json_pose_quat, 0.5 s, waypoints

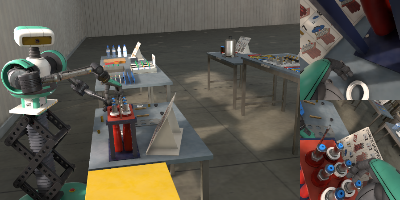R 547 -155 334, 0 0 -100, 60 80 0, 59, tips 15 10 124, 24 83 125, 6 83 125, -10 41 66, -21 39 60. L 514 152 24, -1 -1 -100, -97 24 0, 68, tips 15 -5 124, 24 -88 126, 6 -88 125, -10 -40 66, -21 -39 59. Base. Camera 1000 -1754 799, -15 95 -28, 99 14 -5
{"right": {"position": [0.547, -0.155, 0.334], "rotation": [0.002, 0.313, 0.950, -0.001], "gripper": 0.059, "thumb": [0.015, 0.010, 0.124], "index": [0.024, 0.083, 0.125], "middle": [0.006, 0.083, 0.125], "ring": [-0.010, 0.041, 0.066], "little": [-0.021, 0.039, 0.060]}, "left": {"position": [0.514, 0.152, 0.024], "rotation": [0.005, 0.617, -0.787, 0.001], "gripper": 0.068, "thumb": [0.015, -0.005, 0.124], "index": [0.024, -0.088, 0.126], "middle": [0.006, -0.088, 0.125], "ring": [-0.010, -0.040, 0.066], "little": [-0.021, -0.039, 0.059]}, "base": [0.000, 0.000, 0.000]}

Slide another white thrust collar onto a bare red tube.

{"right": {"rotation": [0.003, 0.314, 0.949, -0.002], "index": [0.024, 0.084, 0.125], "middle": [0.006, 0.084, 0.125]}, "left": {"position": [0.513, 0.151, 0.012], "rotation": [0.003, 0.617, -0.787, 0.002], "gripper": 0.062, "thumb": [0.015, -0.011, 0.124], "index": [0.024, -0.084, 0.126], "middle": [0.006, -0.082, 0.126]}}
